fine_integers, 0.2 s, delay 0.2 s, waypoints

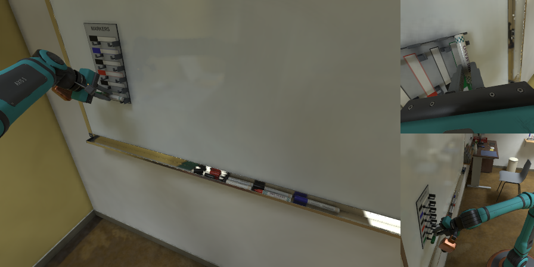R 512 497 1156, 76 20 -62, -58 -21 -79, 15. Camera 221 -278 1432, 63 59 -52, 69 -73 1
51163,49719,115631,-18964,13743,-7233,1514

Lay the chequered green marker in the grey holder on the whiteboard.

52900,51083,114231,-18899,13976,-7688,29
